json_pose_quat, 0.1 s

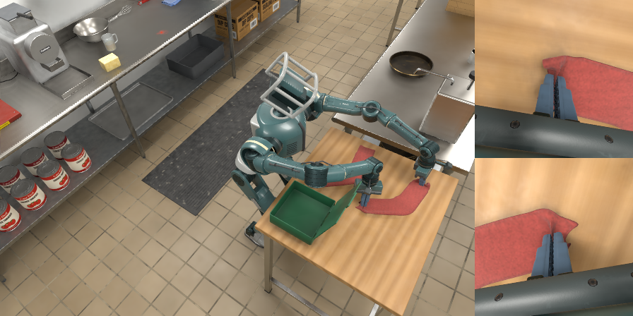R 511 -57 16, 13 -26 -96, -89 -46 0, 3. L 685 201 16, 20 -2 -98, -7 -100 1, 4. Base. Camera 621 -1015 1368, -42 48 -76, 80 60 -7
{"right": {"position": [0.511, -0.057, 0.016], "rotation": [0.078, 0.846, -0.512, 0.125], "gripper": 0.003}, "left": {"position": [0.685, 0.201, 0.016], "rotation": [0.006, 0.994, -0.034, 0.100], "gripper": 0.004}, "base": [0.000, 0.000, 0.000]}

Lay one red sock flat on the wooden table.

{"right": {"position": [0.512, -0.056, 0.012], "rotation": [0.079, 0.846, -0.512, 0.124], "gripper": 0.001}, "left": {"position": [0.686, 0.200, 0.011], "rotation": [0.008, 0.995, -0.035, 0.097], "gripper": 0.001}}
